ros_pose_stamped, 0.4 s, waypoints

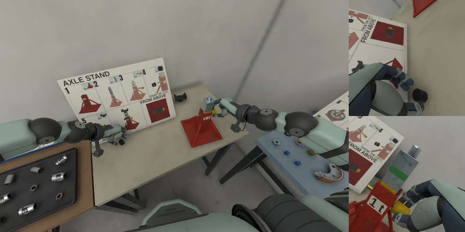R 465 -244 129, 34 39 -86, 90 13 42, 15, tips 13 25 104, 20 53 105, 5 53 105, -8 32 49. L 453 179 34, -1 0 -100, -71 70 1, 32, tips 13 -17 104, 20 -61 106, 5 -61 105, -9 -34 55. Base. Camera 129 -14 552, 62 -11 -77, -17 -99 0
right_pose: {position: {x: 0.4648, y: -0.2442, z: 0.1287}, orientation: {x: 0.602, y: 0.752, z: 0.268, w: 0.014}}
right_gripper: {position: 0.0152}
right_thumb: {thumb_x: 0.0128, thumb_y: 0.0248, thumb_z: 0.1043}
right_index: {index_x: 0.0201, index_y: 0.0527, index_z: 0.1051}
right_middle: {middle_x: 0.0048, middle_y: 0.0525, middle_z: 0.1049}
right_ring: {ring_x: -0.0084, ring_y: 0.0317, ring_z: 0.0490}
left_pose: {position: {x: 0.4534, y: 0.1786, z: 0.0340}, orientation: {x: 0.386, y: -0.923, z: -0.003, w: 0.002}}
left_gripper: {position: 0.0315}
left_thumb: {thumb_x: 0.0128, thumb_y: -0.0168, thumb_z: 0.1043}
left_index: {index_x: 0.0200, index_y: -0.0609, index_z: 0.1055}
left_middle: {middle_x: 0.0054, middle_y: -0.0609, middle_z: 0.1052}
left_ring: {ring_x: -0.0088, ring_y: -0.0336, ring_z: 0.0551}
base: {forward: 0.0000, left: 0.0000, turn_left: 0.000}

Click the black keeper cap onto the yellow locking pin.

right_pose: {position: {x: 0.4646, y: -0.2442, z: 0.1292}, orientation: {x: 0.602, y: 0.752, z: 0.269, w: 0.014}}
right_gripper: {position: 0.0001}
right_thumb: {thumb_x: 0.0150, thumb_y: 0.0434, thumb_z: 0.0981}
right_index: {index_x: 0.0188, index_y: 0.0437, index_z: 0.1021}
right_middle: {middle_x: 0.0045, middle_y: 0.0443, middle_z: 0.1016}
right_ring: {ring_x: -0.0084, ring_y: 0.0316, ring_z: 0.0490}
left_pose: {position: {x: 0.4522, y: 0.1773, z: 0.0176}, orientation: {x: 0.386, y: -0.923, z: -0.002, w: 0.002}}
left_gripper: {position: 0.0178}
left_thumb: {thumb_x: 0.0129, thumb_y: -0.0219, thumb_z: 0.1043}
left_index: {index_x: 0.0200, index_y: -0.0511, index_z: 0.1056}
left_middle: {middle_x: 0.0053, middle_y: -0.0529, middle_z: 0.1052}
left_ring: {ring_x: -0.0087, ring_y: -0.0330, ring_z: 0.0544}
base: {forward: 0.0001, left: -0.0001, turn_left: 0.000}
